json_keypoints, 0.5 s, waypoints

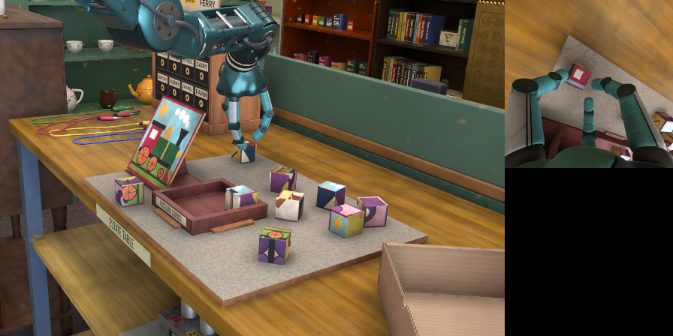R 513 427 73, 19 7 -98, 38 -92 1, 45, tips 0 -45 153, 12 7 152, -28 16 156. Base. Camera 241 -718 406, 23 92 -33, 97 -22 4
{"arm": {"points": [489.2, 418.2, 190.3, 500.3, 456.8, 72.7, 525.0, 397.2, 73.1], "thumb": [0.0, -45.4, 153.1], "index": [11.8, 6.8, 152.4], "middle": [-28.3, 16.3, 155.6]}, "base": [0.0, 0.0, 0.000]}

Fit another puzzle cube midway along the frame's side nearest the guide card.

{"arm": {"points": [489.3, 418.2, 190.3, 501.6, 453.6, 72.8, 523.7, 400.5, 73.1], "thumb": [0.0, -53.6, 152.3], "index": [11.4, 6.5, 152.8], "middle": [-11.7, 6.5, 152.3]}}
